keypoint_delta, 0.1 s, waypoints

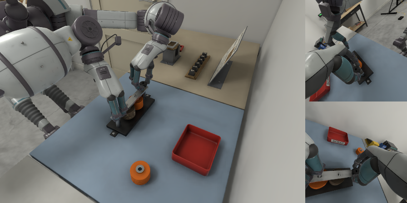R -126 425 423, -1 100 0, 49 1 -87, 24, tips 21 35 153, 34 79 155, 9 79 154. L -37 426 580, 0 100 1, 66 -1 75, 23, tips 22 -36 153, 34 -79 154, 9 -79 153. Base. Camera 1373, 0 67 74, 100 0 0

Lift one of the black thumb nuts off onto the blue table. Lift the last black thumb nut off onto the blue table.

R498499501497500474505500523t501514497i499493498m499494498 L499499500476500496525500505t501483496i498508498m499507498 B499500500
